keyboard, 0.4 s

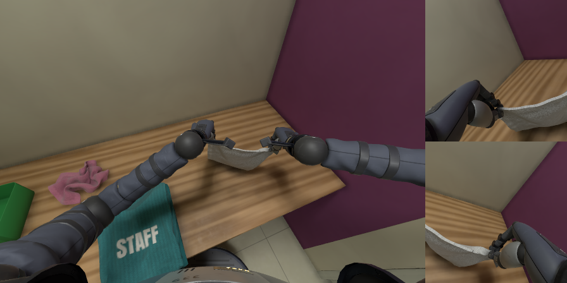R 225 506 374, -8 98 18, 15 -16 97, 0, tips 17 39 125, 22 52 126, 8 52 126, -13 47 122, -27 49 109. L -4 499 408, 17 95 26, -9 28 -96, 0, tips 17 -39 124, 22 -52 126, 3 -45 124, -12 -47 122, -28 -48 109. Base. Head 0 52. Camera 751, 0 78 62, 100 0 0

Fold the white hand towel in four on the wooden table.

R> d1 r43 w9 L> d1 r40 w9 k3
